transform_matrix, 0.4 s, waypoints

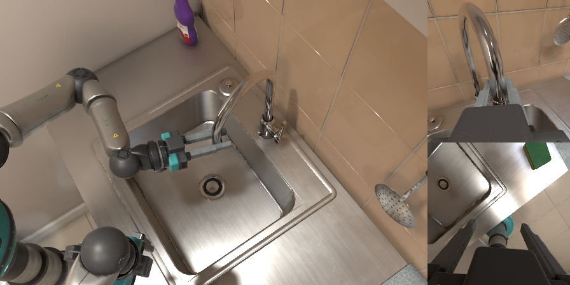R 399 29 260, 0 0 -100, 0 -100 0, 80. L 495 352 233, 85 50 -18, 51 -86 0, 23. Camera 619 -32 1073, -16 40 -90, 97 21 -7
right matrix: 1.000 0.000 -0.001 0.399 0.000 -1.000 0.001 0.029 -0.001 -0.001 -1.000 0.260; gripper: 0.080
left matrix: 0.153 0.507 0.848 0.495 0.093 -0.862 0.499 0.352 0.984 0.002 -0.179 0.233; gripper: 0.023

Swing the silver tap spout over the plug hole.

right matrix: 1.000 0.000 0.000 0.400 0.000 -1.000 0.000 0.029 0.000 0.000 -1.000 0.259
left matrix: 0.152 0.519 0.841 0.464 0.096 -0.854 0.511 0.379 0.984 0.003 -0.180 0.233; gripper: 0.063
